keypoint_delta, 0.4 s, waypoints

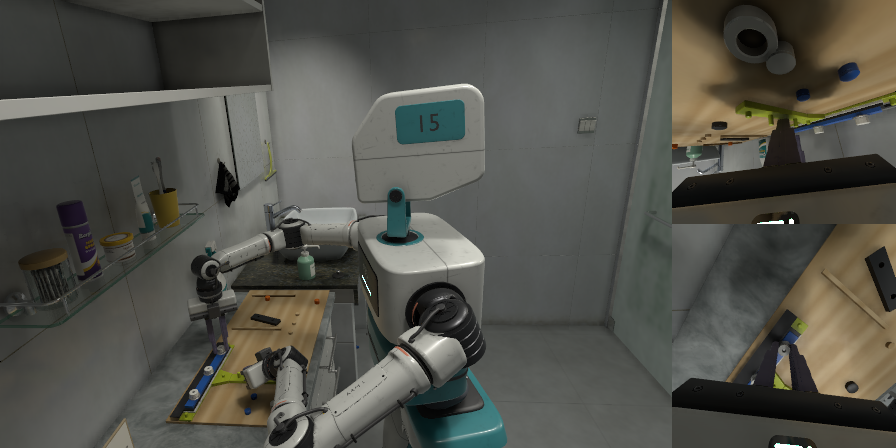R -389 715 1019, 0 100 0, 93 0 37, 21. L -288 730 923, -57 54 62, -74 0 -68, 0. Base. Camera 765, -2 33 94, 100 7 0

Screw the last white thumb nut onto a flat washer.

R499501500509500530492500471 L499507499502504498502504498 B500500500
